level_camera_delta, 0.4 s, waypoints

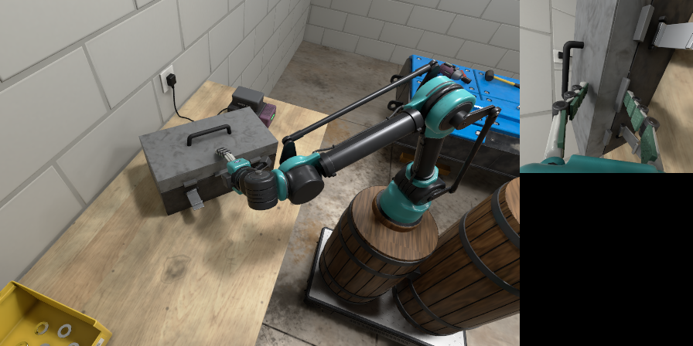R -58 661 587, -41 52 75, 25 86 -45, 70. Camera 824, 6 76 64, 100 -8 0

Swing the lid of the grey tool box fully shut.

R501507499502500501499
